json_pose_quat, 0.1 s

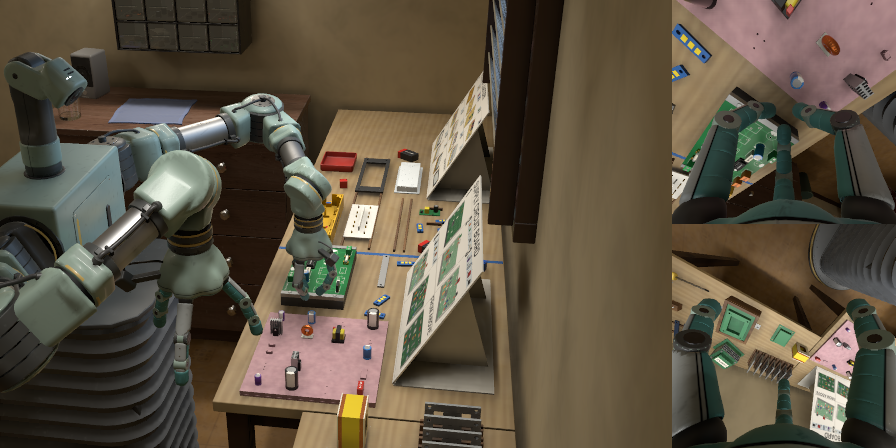R 386 -319 318, 0 0 -100, 0 100 0, 142, tips 0 -82 147, 71 41 147, -71 41 147. L 443 244 60, 0 1 -100, -32 -95 0, 23, tips 0 20 146, 17 -10 147, -17 -10 147. Base. Camera 708 -1236 984, -12 88 -46, 99 14 0
{"right": {"position": [0.386, -0.319, 0.318], "rotation": [0.001, 0.000, -1.000, 0.000], "gripper": 0.142, "thumb": [0.000, -0.082, 0.147], "index": [0.071, 0.041, 0.147], "middle": [-0.071, 0.041, 0.147]}, "left": {"position": [0.443, 0.244, 0.060], "rotation": [0.003, -0.987, 0.162, 0.001], "gripper": 0.023, "thumb": [0.000, 0.020, 0.146], "index": [0.017, -0.010, 0.147], "middle": [-0.017, -0.010, 0.147]}, "base": [0.000, 0.000, 0.000]}

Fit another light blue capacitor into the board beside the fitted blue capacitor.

{"right": {"position": [0.386, -0.320, 0.318]}, "left": {"position": [0.452, 0.209, 0.047], "rotation": [-0.001, -0.984, 0.178, -0.003], "middle": [-0.017, -0.009, 0.147]}}
